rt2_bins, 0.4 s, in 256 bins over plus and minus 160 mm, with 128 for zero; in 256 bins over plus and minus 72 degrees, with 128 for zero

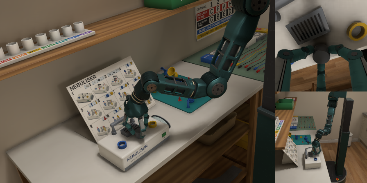R 258 432 107, 0 0 -100, -66 -75 0, 36, tips 0 -27 153, 23 13 153, -22 13 153. Base. Camera -642 886 827, 78 -41 -47, -52 -84 -13

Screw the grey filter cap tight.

0 128 128 128 128 128 95 224 128 137 125 122 124 124 135 124 124 128 128 128
